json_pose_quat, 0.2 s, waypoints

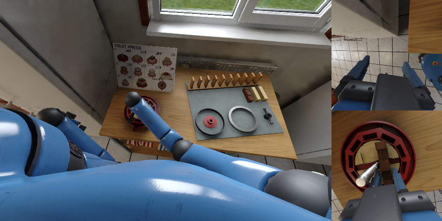R 443 192 74, 21 -2 -98, -11 -99 0, 34. L 286 511 167, 23 33 -92, -21 -90 -38, 94. Base. Camera 95 8 785, 47 6 -88, 12 -99 0
{"right": {"position": [0.443, 0.192, 0.074], "rotation": [0.005, 0.993, -0.054, 0.107], "gripper": 0.034}, "left": {"position": [0.286, 0.511, 0.167], "rotation": [0.183, -0.970, 0.127, -0.094], "gripper": 0.094}, "base": [0.000, 0.000, 0.000]}

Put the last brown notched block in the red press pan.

{"right": {"position": [0.443, 0.192, 0.085], "rotation": [0.004, 0.993, -0.054, 0.108]}, "left": {"position": [0.286, 0.511, 0.168]}}
